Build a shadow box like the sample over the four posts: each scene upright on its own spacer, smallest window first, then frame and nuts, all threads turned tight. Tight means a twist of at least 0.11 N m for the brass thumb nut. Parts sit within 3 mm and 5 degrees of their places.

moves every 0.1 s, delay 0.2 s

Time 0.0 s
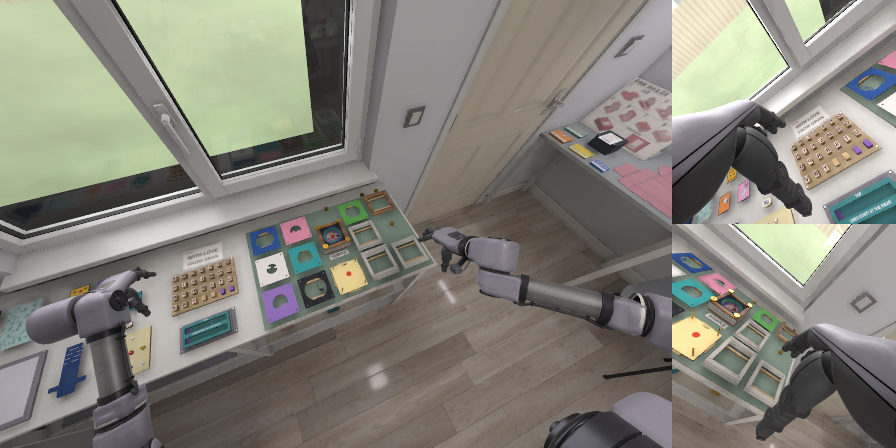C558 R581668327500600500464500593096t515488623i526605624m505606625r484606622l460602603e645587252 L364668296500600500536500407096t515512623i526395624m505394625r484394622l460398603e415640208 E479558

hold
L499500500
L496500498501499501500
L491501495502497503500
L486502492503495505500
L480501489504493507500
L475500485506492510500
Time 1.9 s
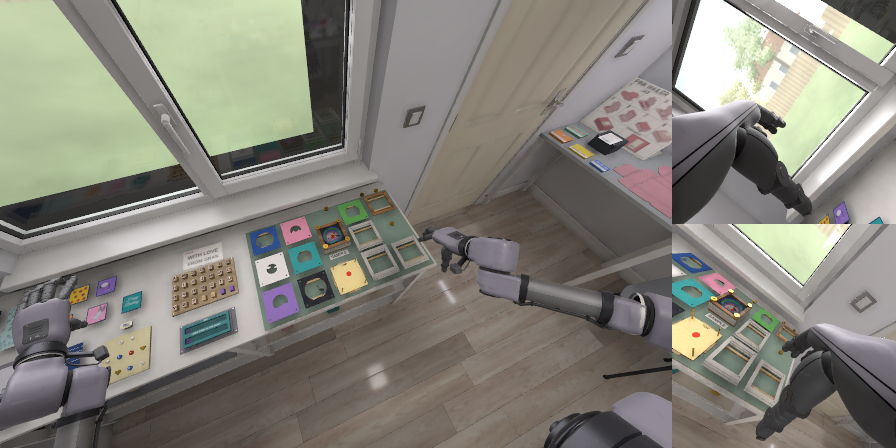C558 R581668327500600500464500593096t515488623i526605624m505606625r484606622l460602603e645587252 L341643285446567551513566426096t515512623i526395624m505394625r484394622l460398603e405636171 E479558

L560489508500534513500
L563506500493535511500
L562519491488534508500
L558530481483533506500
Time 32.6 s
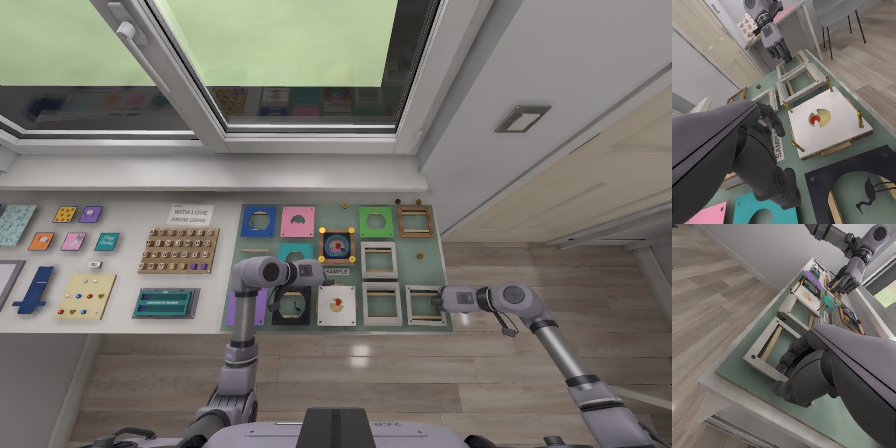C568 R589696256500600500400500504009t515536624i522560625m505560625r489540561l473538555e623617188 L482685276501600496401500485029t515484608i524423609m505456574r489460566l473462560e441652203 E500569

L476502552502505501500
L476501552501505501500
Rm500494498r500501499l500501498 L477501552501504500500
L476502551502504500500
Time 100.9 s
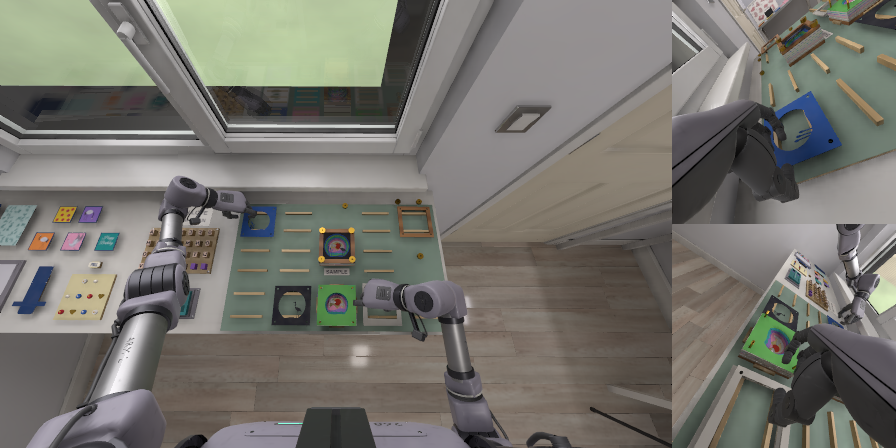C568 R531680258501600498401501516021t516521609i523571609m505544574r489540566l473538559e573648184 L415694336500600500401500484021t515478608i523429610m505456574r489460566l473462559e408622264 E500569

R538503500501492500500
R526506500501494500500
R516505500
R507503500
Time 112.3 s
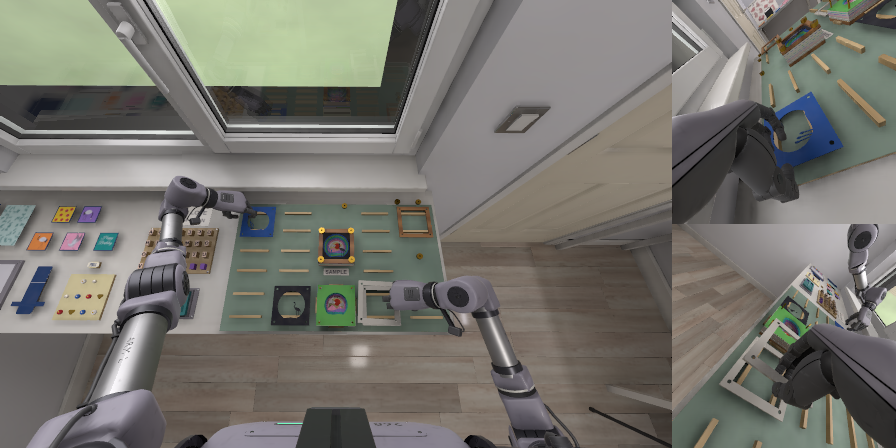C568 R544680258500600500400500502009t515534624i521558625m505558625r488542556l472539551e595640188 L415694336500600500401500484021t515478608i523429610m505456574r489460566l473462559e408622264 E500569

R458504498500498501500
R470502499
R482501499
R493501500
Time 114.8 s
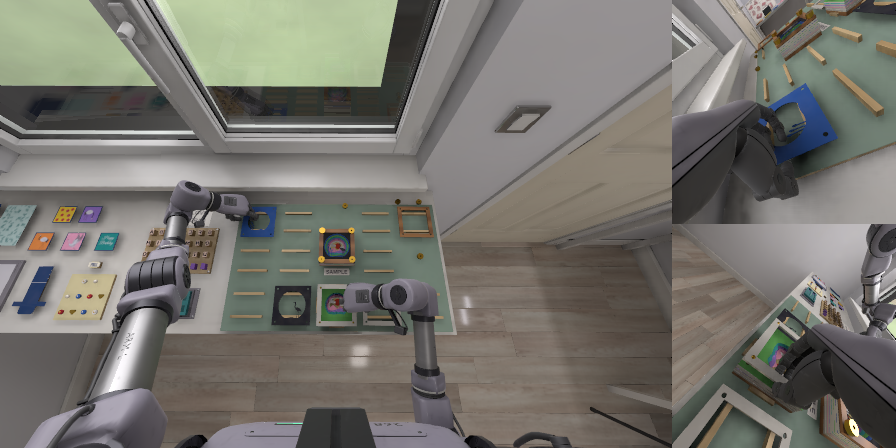C568 R514687257496600501400496497009t515534624i521558625m505558625r488542556l472539551e553649184 L415700336500600500401500484017t516476608i523431609m505456574r489460566l473462560e409619268 E500569

hold
hold
hold
Rt501509498i500495499m500495498r500501500l500501500 Lt500498500i500502500
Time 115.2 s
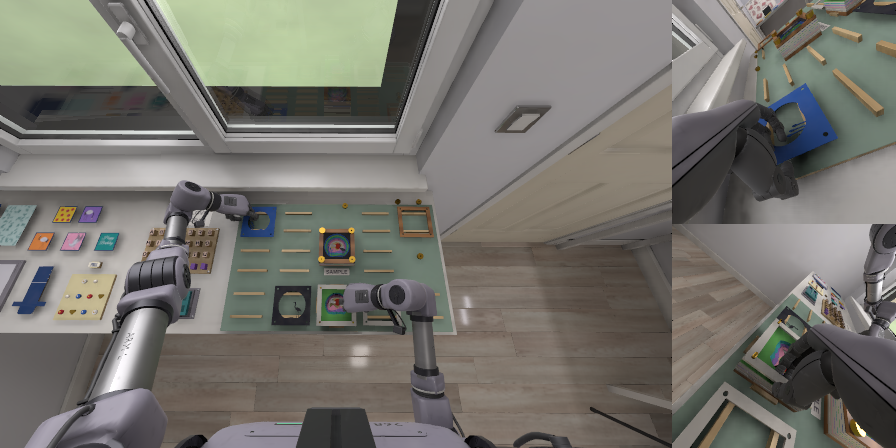C568 R514689257496600501400496497009t515534624i521558625m505558625r488542556l472539551e553649184 L415700336500600500401500484017t516476608i523431609m505456574r489460566l473462560e409619268 E500569

R500499500t500503499i500498499m500498499 Lt500495500i500505500
R500498500t500499500i500500499m500501500r500499500l500499500
Ri500501500r500499500l500499500 Li500505500
R500499500i500501500m500501500 Li500505500
R500498500t500499500i500501500m500501500 Lt500499500i500505500
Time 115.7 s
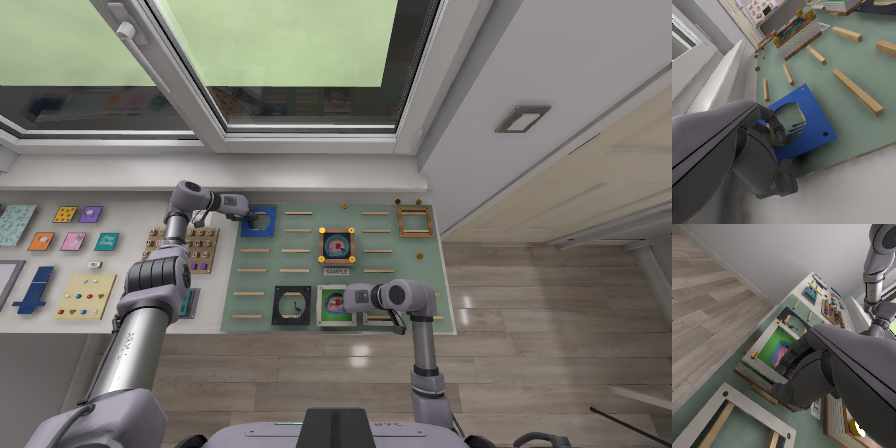C568 R514689257496600501400496497011t515532624i521559625m505558625r488542556l472540551e553649184 L415700336500600500401500484011t516472608i522435610m505456574r489460566l473462560e409619268 E500569

R500493500t500497500i500503500m500503500 Lt500501500i500501500
R503488500t500494500i501506500m500507500r500499503l500499502 Lt500500499i500501499r500500499l500500499
R515484500r500499505l500499504 Lt500497499i500503498m500500497r500500497l500500497
R530483500500500499500t500498500r500499505l500499505
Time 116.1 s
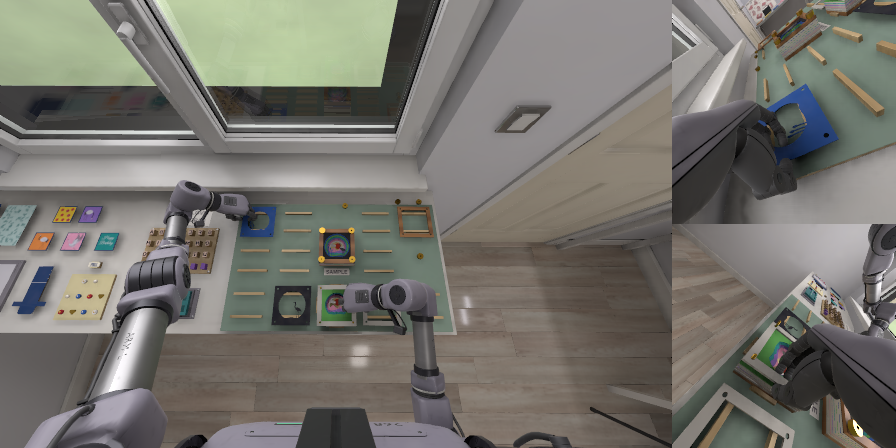C568 R514687257496600501400496497015t515531624i522561625m505560625r488542556l472539551e553649184 L415699336500600500401500484009t516472608i522439610m505456574r489460566l473462560e409619268 E500569

R544491500500501499500r500499506l500499505 Lt500496499i499504499m500500497r500500497l500500497
R550500500499502499500r500500505l500500504 Lm500500497r500500497l500500498
R552507499499502498500i500501500l500500503 Lm500500497r500500497l500500498
R549510499r500500502 L500501500t501495499m500500497r500500497l500499498
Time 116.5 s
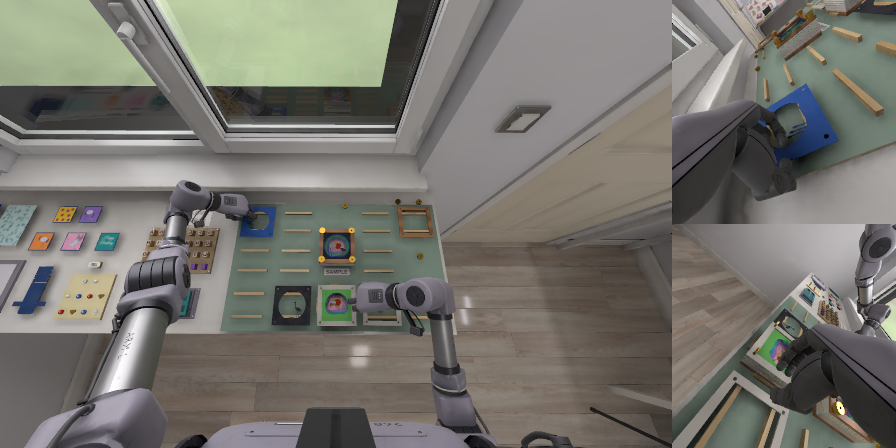C568 R525681257497600501400497498025t515527624i522566625m505567625r489540562l473538556e569649186 L415699336500600500401500484008t515471608i522441609m505456571r489460563l473462557e409619268 E500569

R542515499500502498500 Lm500500497r500499498
R531518500 Lt501496499
R519516500
R512511500
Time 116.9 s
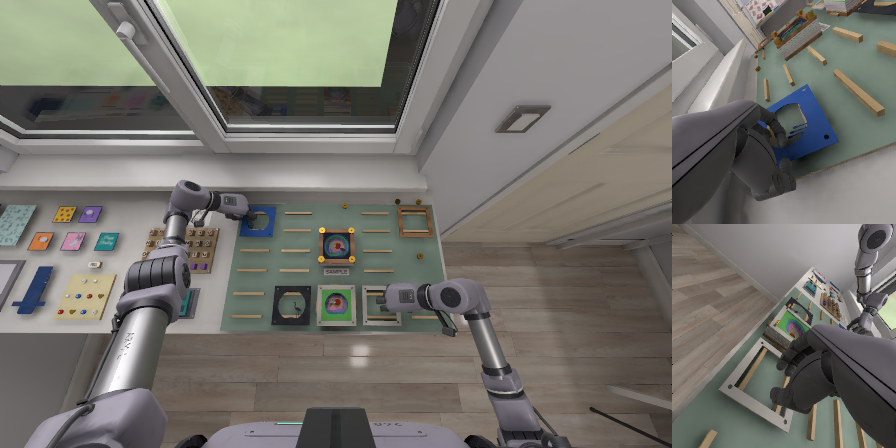C568 R546685257499600500400499500025t515527624i522567625m505567625r489540566l473538559e595640186 L415699336500600500401500484007t515471608i522441609m505456567r489459559l473462554e409619268 E500569

R505505500
hold
R500500500
hold
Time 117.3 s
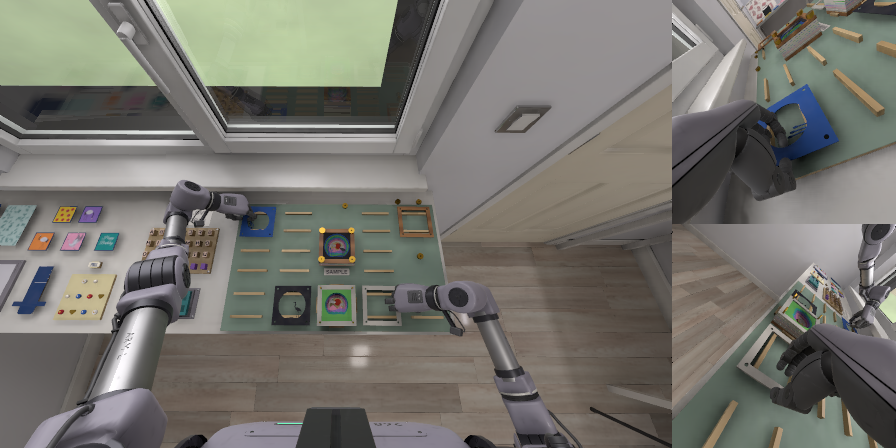C568 R552690257499600500400499501025t515527624i522567625m505567625r489540566l473538559e600637185 L415699336500600500401500484007t515471608i522441609m505456566r488459559l473461554e409619268 E500569

L500500500
L500494500
L501487498
L504478492t501495498i500504498r500499499l500499499
L509473483
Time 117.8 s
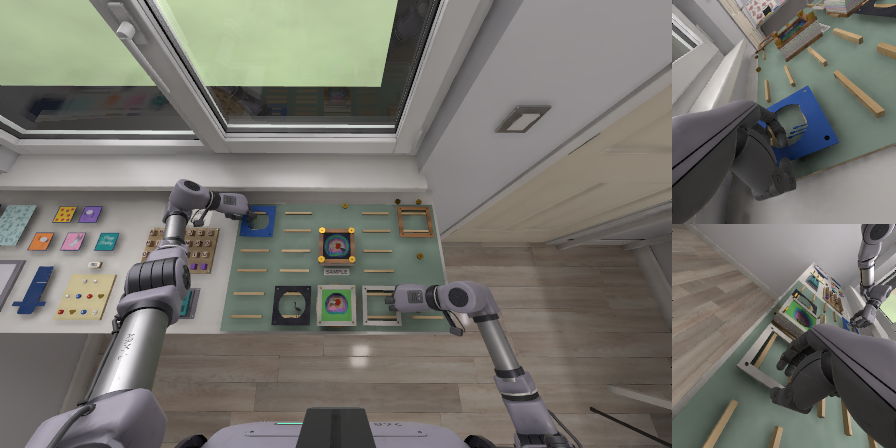C568 R552690257500600500400500501025t515527624i522567625m505567625r489540566l473538559e600637185 L415698336500600500401500484007t515470608i522441609m505456566r488459559l473461554e409620267 E500569

L517478470
L524488459
L528494452499500499500
L528495452
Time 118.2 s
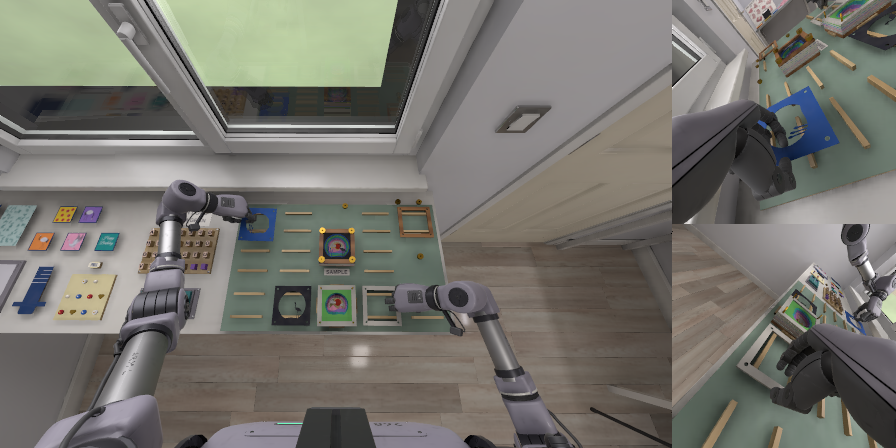C568 R552690257500600500400500501025t515527624i522567625m505567625r489540566l473538559e600637185 L420688327499600501401499484007t515470608i522441609m505456566r488458558l472460553e406630253 E500569

L528495452498500499500
L527495452
L527495452498499499500
L527496452
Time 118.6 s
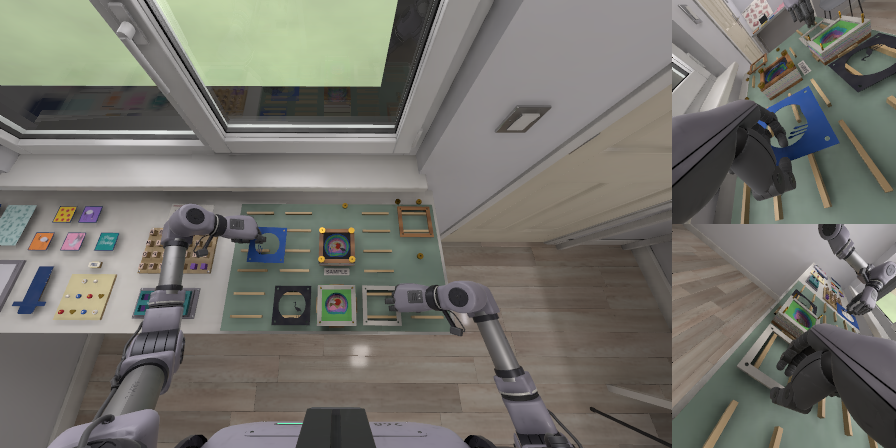C568 R552690257500600500400500501025t515527624i522567625m505567625r489540566l473538559e600637185 L431686307499600499401499484007t515470608i522441609m505456566r488458558l472460553e403639231 E500569

L528496452
L528496453498500499500
L529496456
L532497458
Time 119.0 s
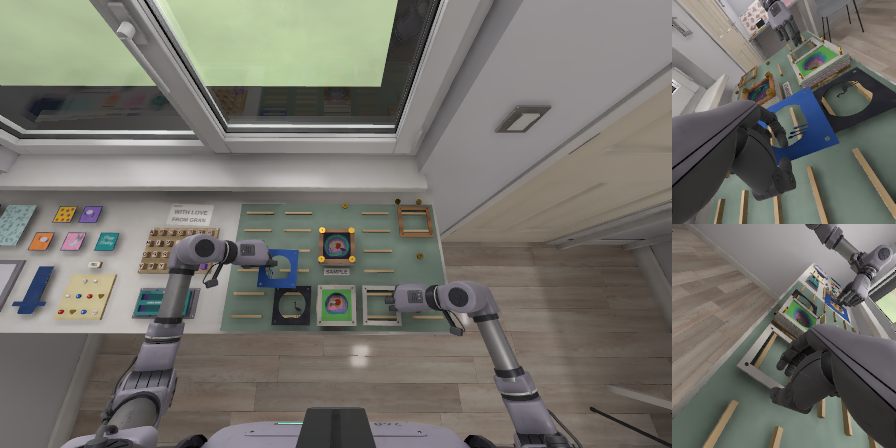C568 R552690257500600500400500501025t515527624i522567625m505567625r489540566l473538559e600637185 L443684286499600498401499484007t515470608i522441609m505456566r488458558l472460553e401641213 E500569

L538499465499500499500
L544500472498499498500
R501500500 L547501480
L547503484
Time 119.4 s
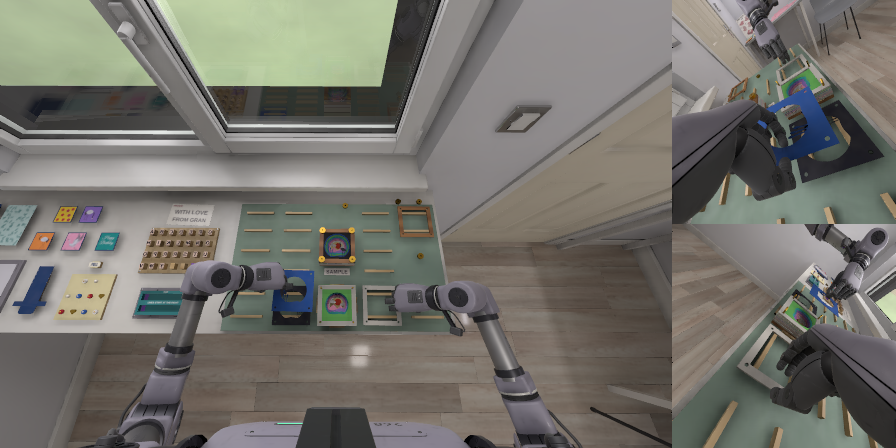C568 R551690256500600500400500501025t515527624i522567625m505567625r489540566l473538559e600637185 L458683269500600497401499483007t515470608i522441609m505456566r488458558l472460553e407643198 E500569

L545503486
L541502488499500500500
L529501491
L518501494
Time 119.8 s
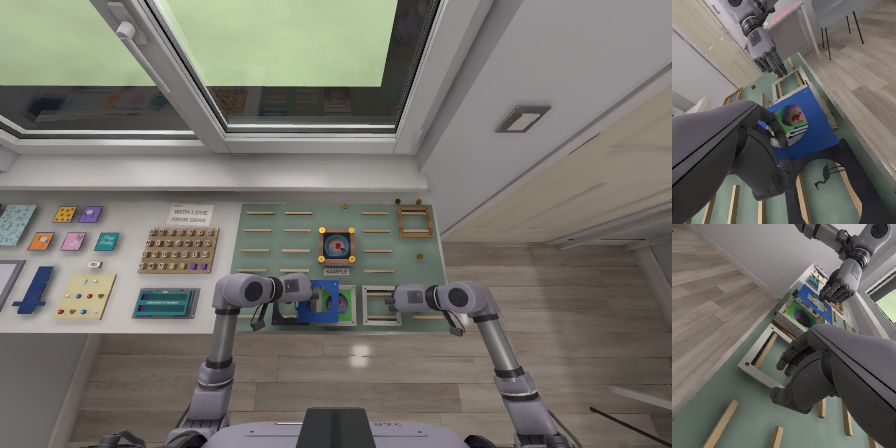C568 R552690256500600500400500501025t515527624i522567625m505567625r489540566l473538559e599637185 L477684262501600495402500483007t515470608i522441609m505456566r488458558l472460553e430649190 E500569

L508501497
hold
hold
hold
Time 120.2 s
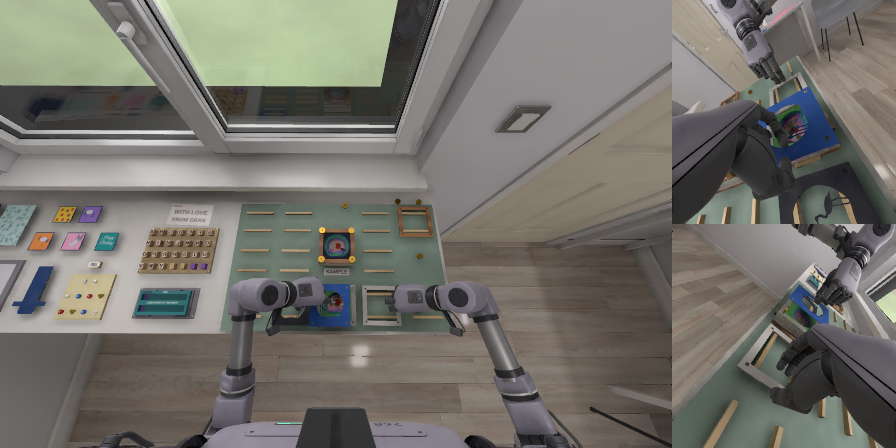C568 R552690256500600500400500501025t515527624i522567625m505567625r489540566l473538559e600637185 L484684260501600495402500483007t515470608i522441609m505456566r488458558l472460553e444650186 E500569

R500506500500501500500 L503502500
R499513500500502499500 L507504500500500499500
R499515499 L510505500
R500512499 L510505500
R501507500 L508504500500499500500
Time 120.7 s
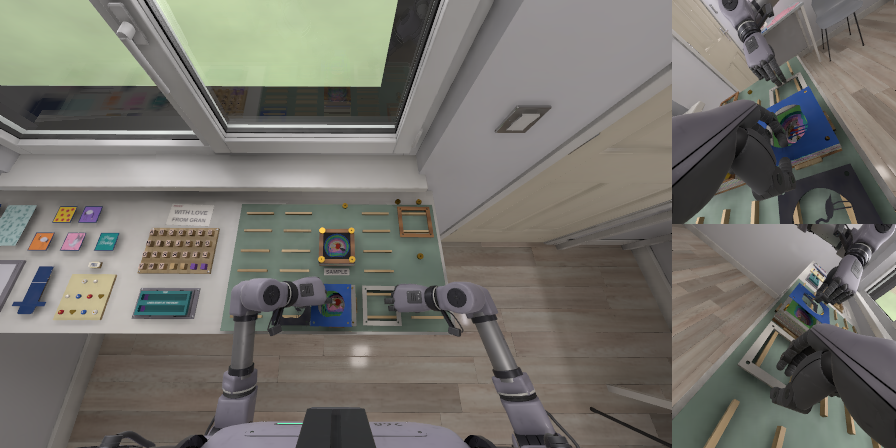C568 R552693257500600500400500502025t515527624i522567625m505567625r489540566l473538559e598638185 L485685260501600495402500483007t515470608i522441609m505456566r488458558l472460553e446649186 E500569

L505503500
L501503500
L500504500
L500505500
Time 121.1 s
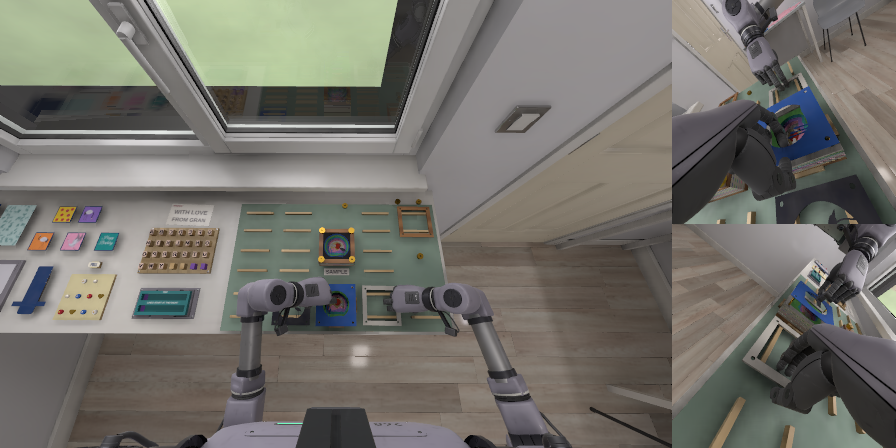C568 R552696256500600500400500503025t515527624i522567625m505567625r489540566l473538559e596639184 L489687260502600495402501482007t515470608i522441609m505456566r488458558l472460553e450649185 E500569

L500505500
L500504500
hold
hold
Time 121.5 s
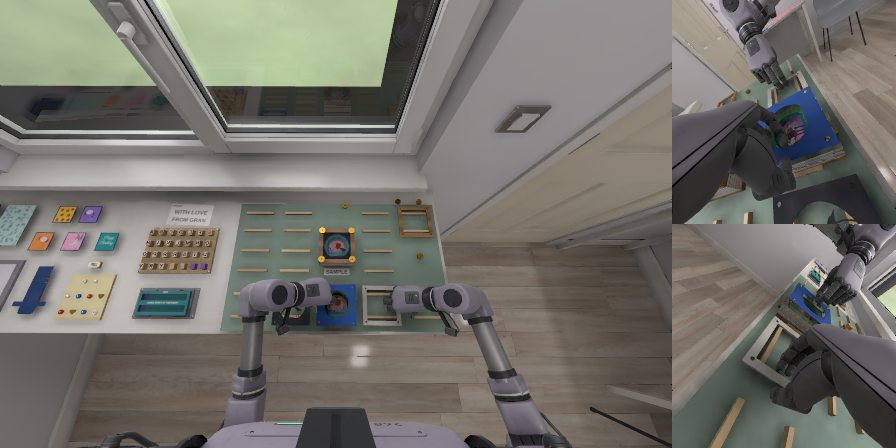C568 R552696256500600500400500503025t515527624i522567625m505567625r489540566l473538559e596639184 L489689260502600495402501482007t515470608i522441609m505456566r488458558l472460553e450649185 E500569

hold
L500503500
L500506500
L500507500
L500505500
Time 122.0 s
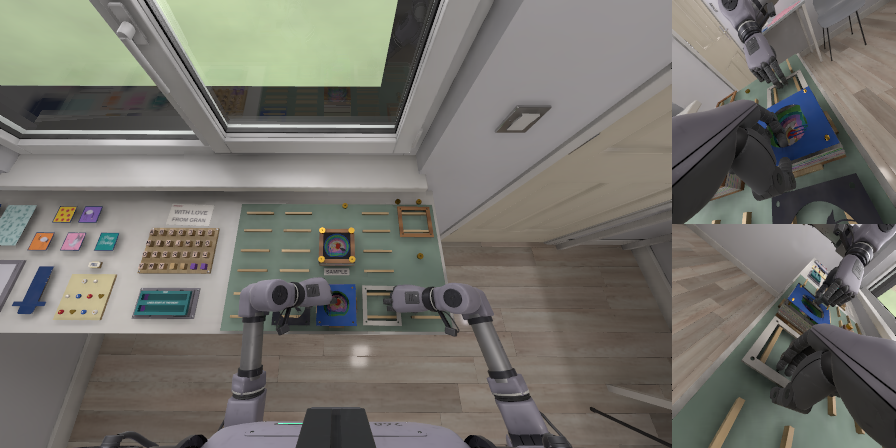C568 R552696256500600500400500503025t515527624i522567625m505567625r489540566l473538559e596639184 L489690260502600495402501482007t515470608i522441609m505456566r488458558l472460553e450649185 E500569

L500503500
hold
hold
hold
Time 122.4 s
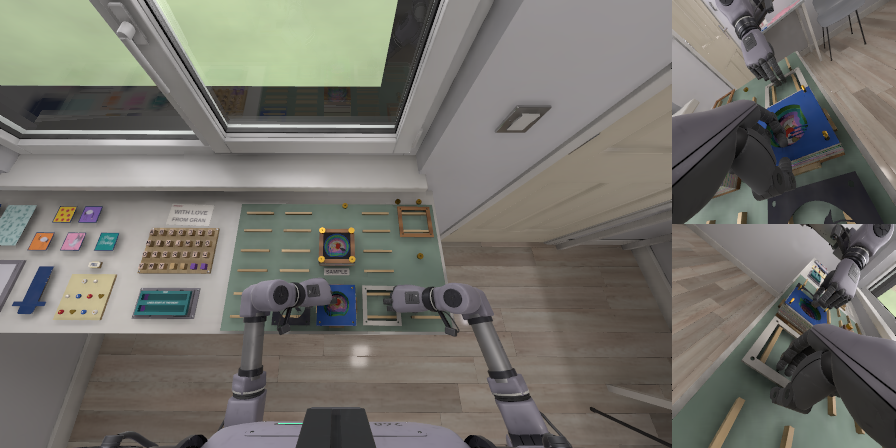C568 R552696256500600500400500503025t515527624i522567625m505567625r489540566l473538559e596639184 L489692260502600495402501482007t515470608i522441609m505456566r488458558l472460553e450649184 E500569

Rt500503500i500498500m500496500 L500499500t501498499i500502499
Rt500504500i500496500m500495500 Lt501500500i500501500
Rt500504500m500495500 L500499500t500501500i500499500
Rt500504500i500496500m500495500 L500498500
Ri500496500m500495500 Lt500502500i500498500
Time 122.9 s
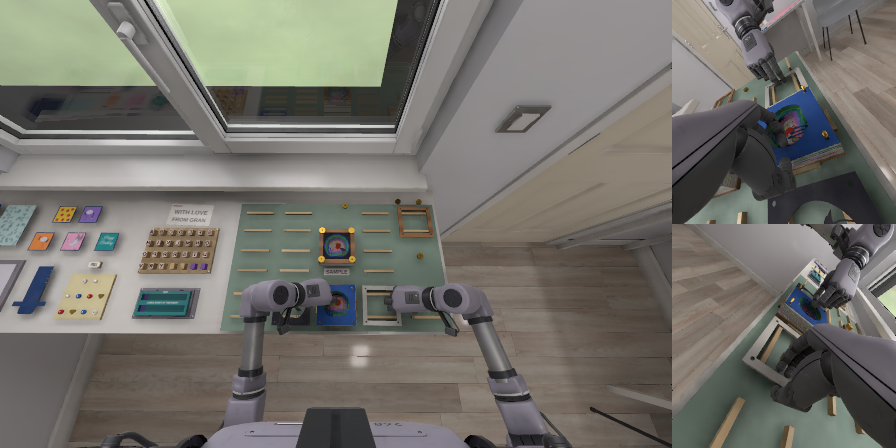C568 R552696256500600500400500503019t515530624i522564625m505563625r489540566l473538559e596639184 L489692260502600495402501482007t516470608i522441610m505456566r488458558l472460553e450649184 E500569

Rt500503500i500496500m500495500 L500498500t500502500i500498500
Rt500499500i500496500m500500499 L500494500t500505500i501495500
Ri500496500 L497489500t500503500
Ri500496500 L483486499500499500500t500501500i500496500m500500503r500501503l500501502
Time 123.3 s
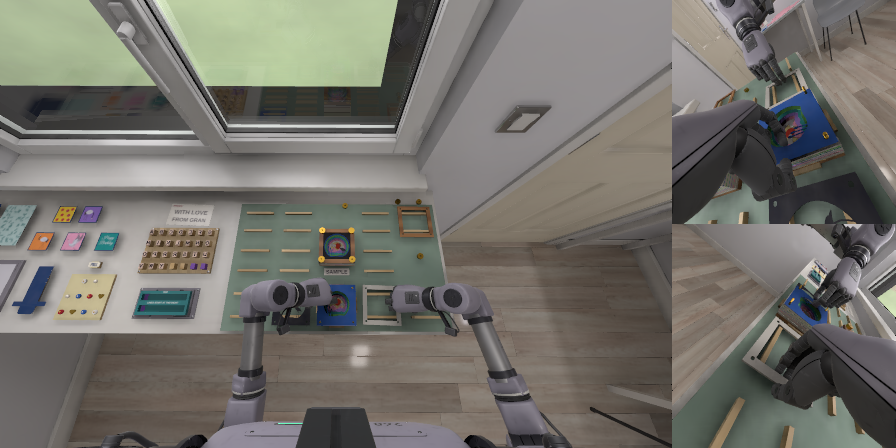C568 R552696256500600500400500503012t515532624i522560625m505558626r489540566l473538559e596639184 L489691260502600495402501482010t515472608i522439610m505456566r488458558l472460553e450649184 E500569

Rt501505499i500500499m500498500 L467486499501498500500m500500505r500501505l500501504
R498501500t501511498i500498499m500495499r500500498l500500499 L454492498501497501500m500500506r500501505l500501504
Rt502516496i500496498m500493498r500500497l500500497 L450500497501497501500m500500505r500501504l500501504
R500500500t501514496i500494498m500493497r500500497 L450506497502496501500r500501503
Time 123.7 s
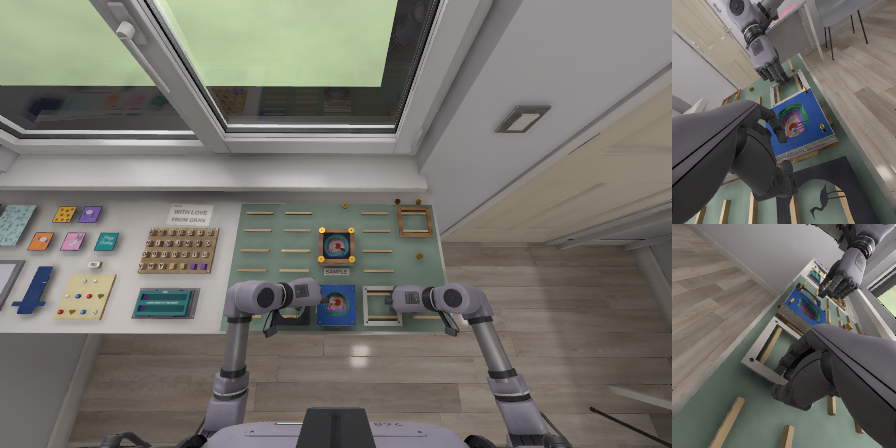C568 R551696256500600500400500503012t515532624i521558625m505559625r489540566l473538559e596639184 L479685260502600496402501480014t516474608i523434610m505456570r489459562l473461556e440649185 E500569

Ri499492498m500492497r500500497l500500498 L452510497502496500500
Rr500500497l500500498 L459515498502496500500l500500501
Rr500500497l500500498 L468518499502497501500
Ri499493497r500500497l500500498 L480516499502498501500
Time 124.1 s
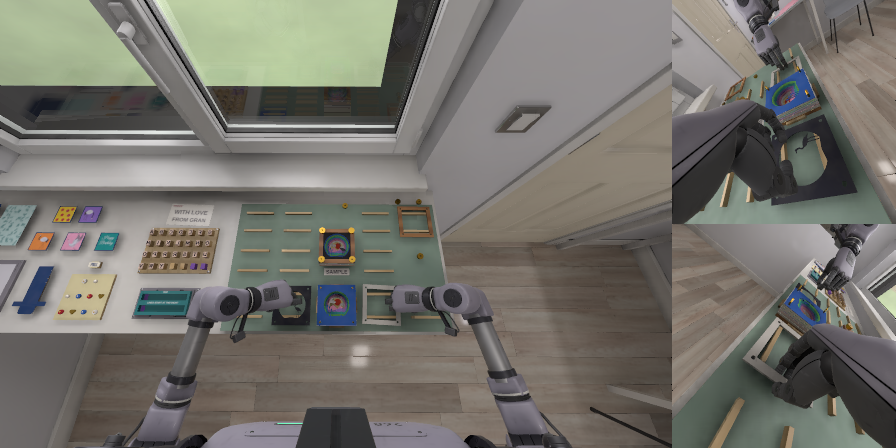C568 R551696256500600500400500503009t515534624i521558625m505558625r489540562l473538556e596639184 L458688259501600498403501475014t516474608i523434610m505456574r489460565l473462559e410641183 E500569

L488511499501499501500
Rr500501497l500501498 L494505499
hold
hold
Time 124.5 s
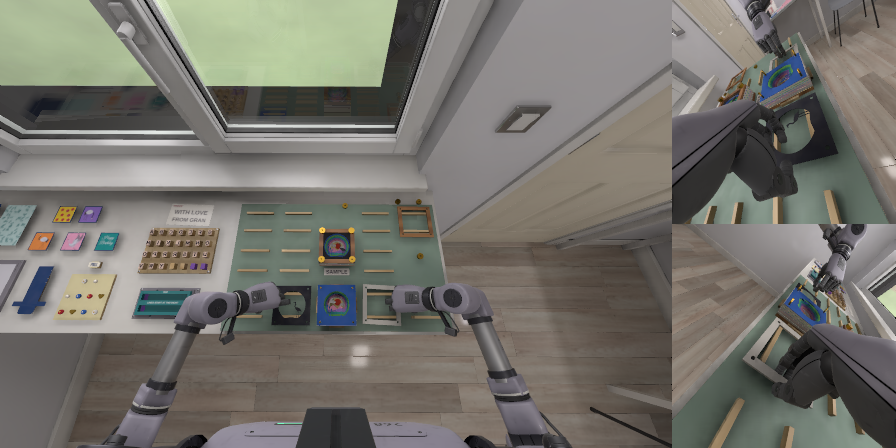C568 R551696256500600500400500503009t515533624i521558625m505557625r489540559l473538554e596639184 L450694259500600500404500472014t516474608i523434610m505456574r489460566l473462559e400636182 E500569

Rt501514495i500494498r500501499l500501498
R500499500
R500493500
R500484500r500501499l500501500
R500470500
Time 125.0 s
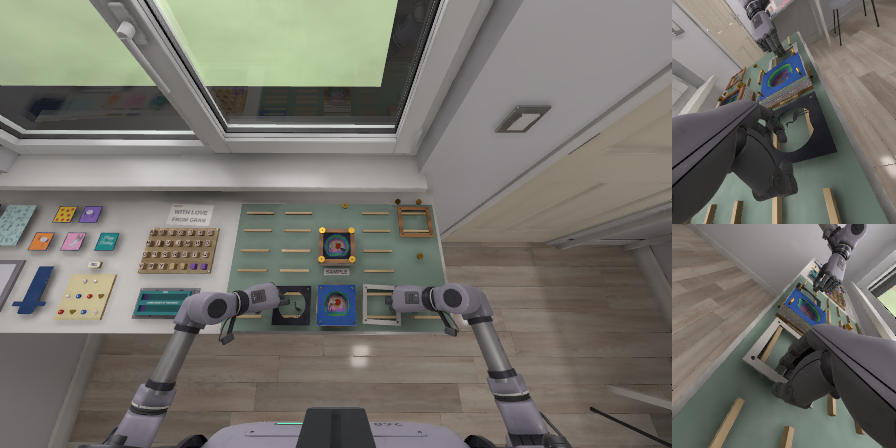C568 R551696256500600500400500503009t515533624i521558625m505557625r488542556l472539551e596639184 L450694259500600500404500472014t516474608i523434610m505456574r489460566l473462559e400635182 E500569

R497459500
R483465500499499501500
R466480501499498501500
R451493501500498501500
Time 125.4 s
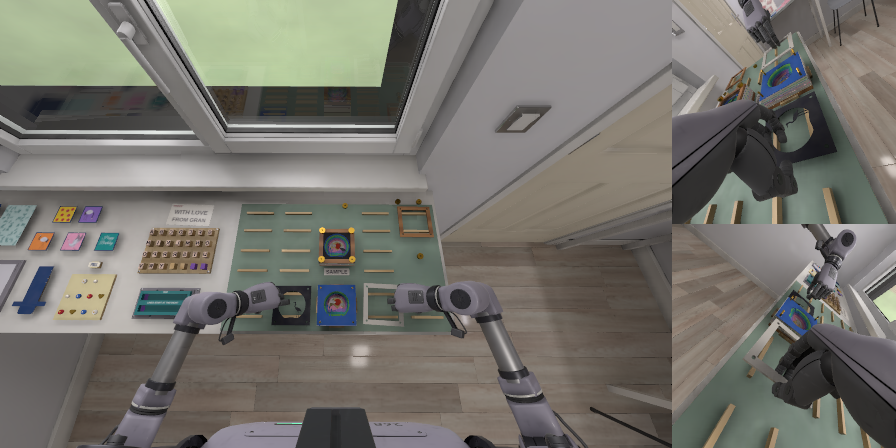C568 R551684256501600500400501503009t515534624i521558625m505557625r488543555l472540551e602636186 L450694259500600500404500472014t516474608i523434610m505456574r489460566l473462559e400635182 E500569

R448501500500498501500
R452504500500498501500
R458504501500498501500
R470503500
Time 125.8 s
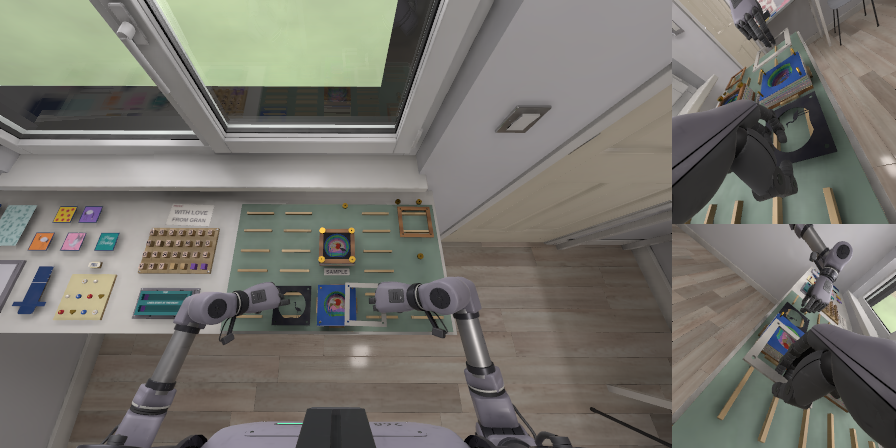C568 R533680257500600500400500500009t515534624i521558625m505557625r488543555l472540551e581646187 L450694259500600500404500472014t516474608i523434610m505456574r489460566l473462559e400635182 E500569

R481501500
R492500500
R498500500
hold
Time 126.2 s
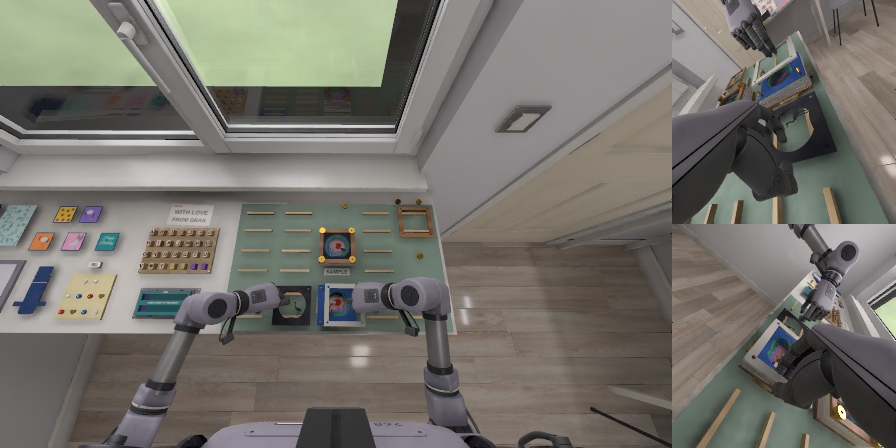C568 R520681257499600500400499498009t515534624i521558625m505557625r488543555l472540551e559650186 L450694259500600500404500472014t516474608i523434610m505456574r489460566l473462559e400635182 E500569

hold
R496503500500499501500 L500506500
R493505500501499502500 L501512500
R490506499 L501514500
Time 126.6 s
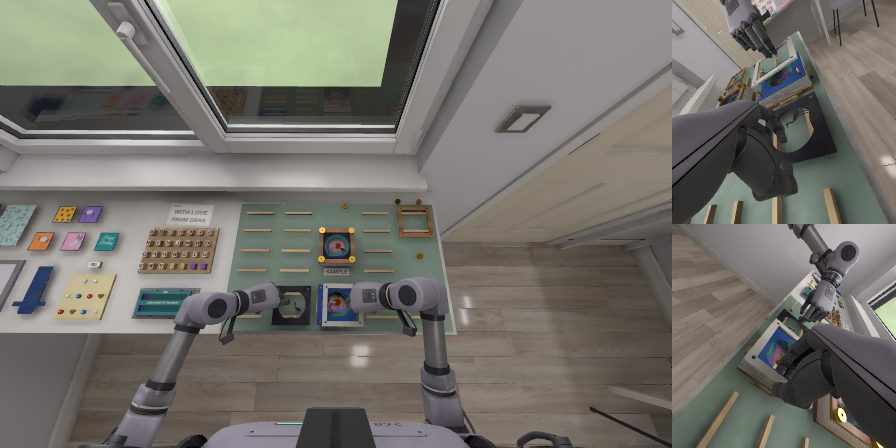C568 R519681257499600500400499498009t515534624i521558625m505557625r488543555l472540551e558650186 L450694259500600500404500472014t516474608i523434610m505456574r489460566l473462559e400635182 E500569

R491505499501500502500 L500512500
R492504500502500502500t501513496m500492496 L500507500
R496503501
R499503500
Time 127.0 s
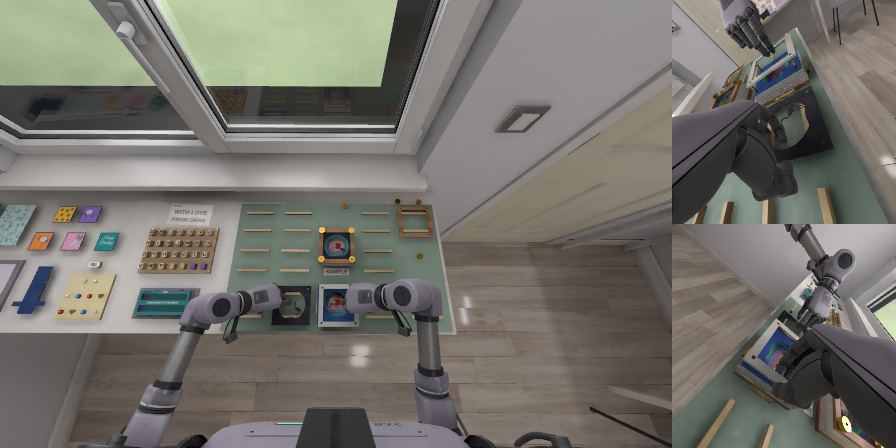C568 R515683257496600501400496497009t515534624i521558625m505557625r488543555l472540551e554649184 L451699259500600500404500472014t516474608i523434610m505456574r489460566l473462559e403637181 E500569

R500504500
R500505500
R500505500
R500503500
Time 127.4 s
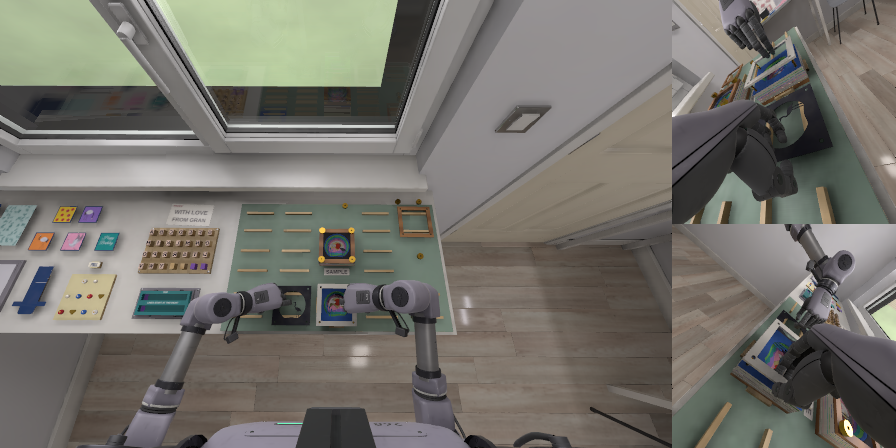C568 R514685257495600503400496497009t515534624i521558625m505557625r488543555l472540551e553649183 L451699259500600500404500472014t516474608i523434610m505456574r489460566l473462559e404637181 E500569

hold
hold
R500502500
R500504500
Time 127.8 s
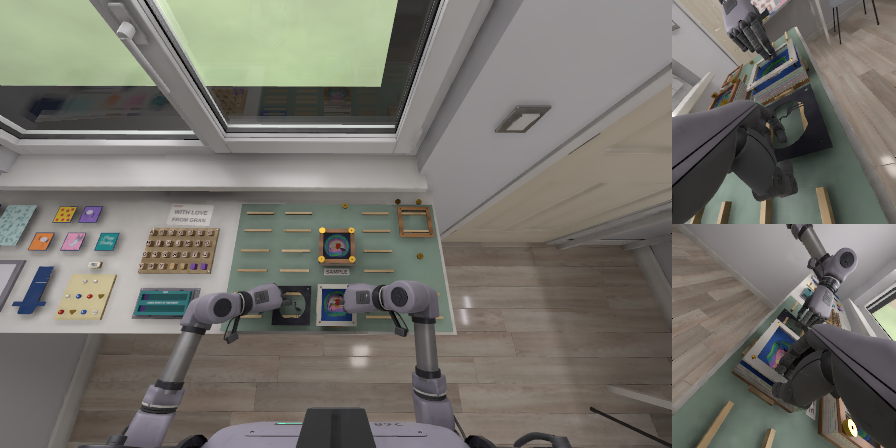C568 R514686257495600503400495497009t515534624i521558625m505557625r488543555l472540551e553649183 L451699259500600500404500472014t516474608i523434610m505456574r489460566l473462559e404637181 E500569

R500504500
R500503500
hold
hold
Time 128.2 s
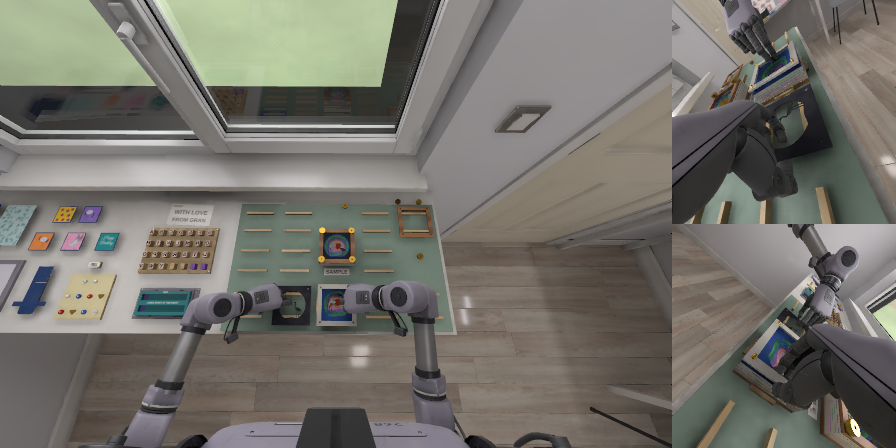C568 R514688257495600503400495497009t515534624i521558625m505557625r488543555l472540551e553649183 L451699259500600500404500472014t516474608i523434610m505456574r489460566l473462559e404637181 E500569

hold
R500499500t500507498i500497499m500496498 Lt500497500i500503500
Rt500499500i500500501m500499500 Lt500495500i500505500
R500499500i500501500m500501500
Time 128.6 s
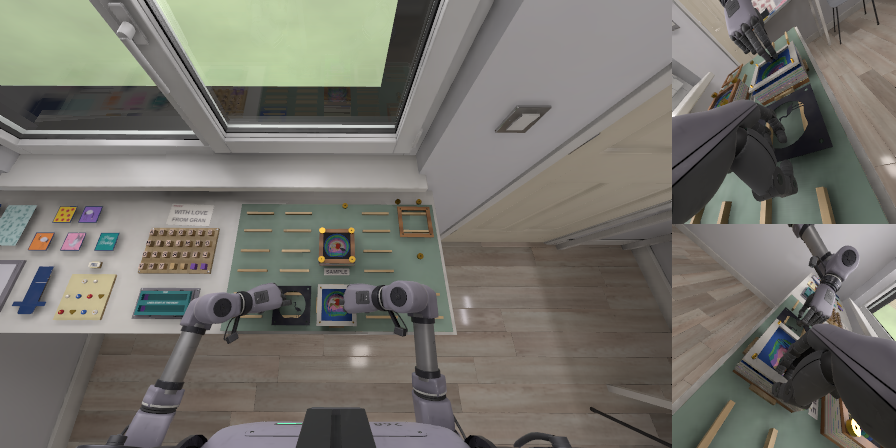C568 R514688257495600503400495497009t515533624i521558625m505557625r488543555l472540551e553649183 L451699259500600500404500472014t516474608i523434610m505456574r489460566l473462559e404637181 E500569

R500499500 Li500505500
R500498500t500499500i500501500m500501500 Li500505500
R500497500i500501500m500501500 Lt500498500i500505500
R500492500t500495500i501505500m500505500r500500501 Lt500497501i500505500
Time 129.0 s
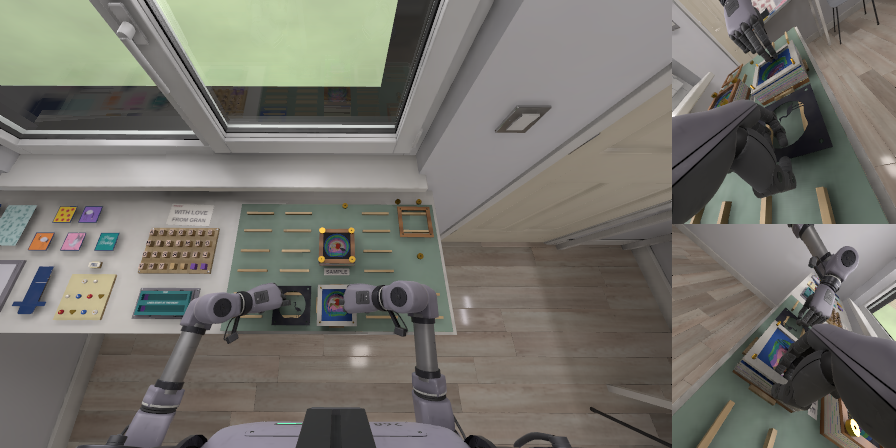C568 R514687257495600503400496497012t515532624i522560625m505559625r488543555l472540551e553649183 L451699259500600500404500472006t516469608i522440610m505456574r489460566l473462559e404637181 E500569

R503487503t500495500i501506500m500507500r500498505l500498504 Lt500496501i500505500
R515485515t500497500r500497506l501498505 Lt500500499i500501500
R529488529i500503500r500498507l501498506 Lt501498498i500503498m500500499r500500499l500500499
R538493538r500500505l500499504 Lt501496497i500504497m500500497r500500497l500500497
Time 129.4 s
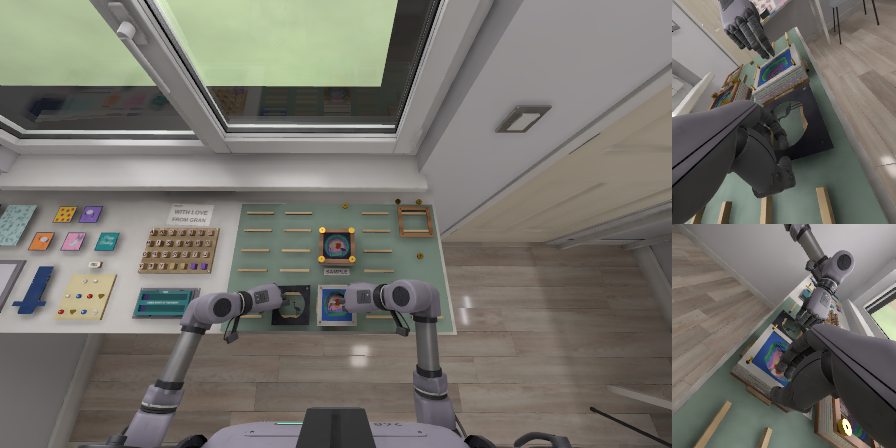C568 R515684258495600503400495497022t515527624i522565625m505565626r488541558l473539553e554649184 L451699259500600500404500472003t515468609i522444610m505456574r489460566l473462559e404637181 E500569

R540498540r500500504l500500503 L500501500t501494498i500505497
R540501540499500499500 Lt501495498i500504498m500500497r500500497l500500498
R541502542l500500501 Lm500500497r500500497l500500498
R541501542500501499500 Lt501495498m500500497l500500498
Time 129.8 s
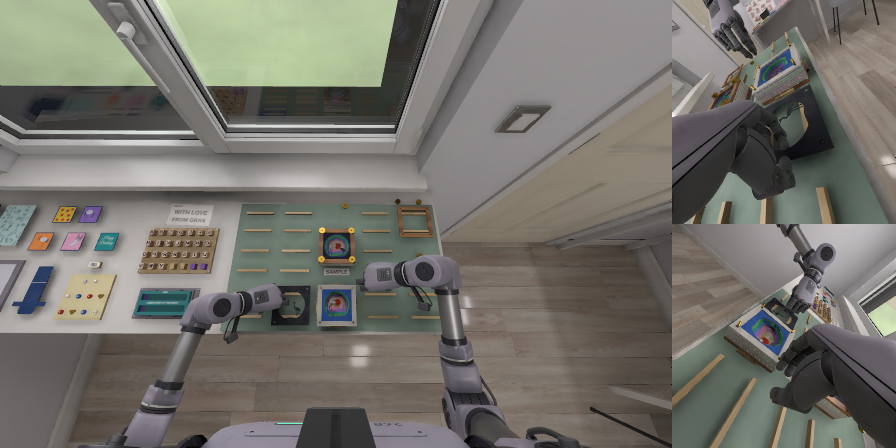C568 R531681273495600502400495497024t515527624i522567625m505566626r489540565l473538559e572651200 L451699259500600500404500472003t515468608i522445609m505456571r489460563l473462557e404637181 E500569

R540501540500502499500 Lm500500497r500499497l500500498
R540501539 Lm500500497l500499498
R540502540500501499500
R540501541500501498500 Lr500499499
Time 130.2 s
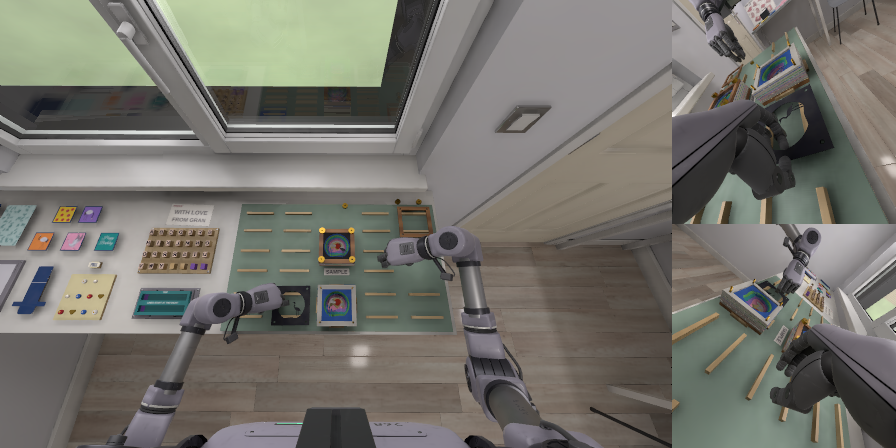C568 R548682291496600501400496499025t515527624i522567625m505566626r489540566l473538559e586647216 L451699259500600500404500472003t515468608i522445609m505456567r488459559l473462554e404637181 E500569

R540501541
R541501541
R540502539500501499500
R539503539500501498500
